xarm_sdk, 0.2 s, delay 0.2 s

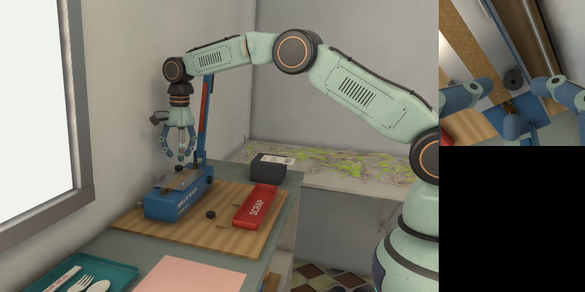R 630 -108 140, 1 -1 -100, 56 -83 1, 41, tips 0 -29 147, 25 15 147, -25 14 147. Base. Camera 171 836 456, 32 -91 -27, -94 -34 3
arm.set_servo_cartesian([630.2, -107.6, 139.6, 179.3, -0.1, 34.1])
arm.set_gripper_position(248)
arm.move_thumb(0.0, -28.9, 146.6)
arm.move_index(24.6, 14.6, 146.7)
arm.move_middle(-24.8, 14.3, 146.7)
base.move(0.0, 0.0, 0.0)

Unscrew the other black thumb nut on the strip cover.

arm.set_servo_cartesian([631.6, -107.8, 129.3, 179.0, 0.1, 33.4])
arm.move_thumb(0.0, -29.7, 146.2)
arm.move_index(25.0, 14.8, 146.9)
arm.move_middle(-23.8, 14.3, 146.7)
base.move(0.1, 0.2, 0.0)
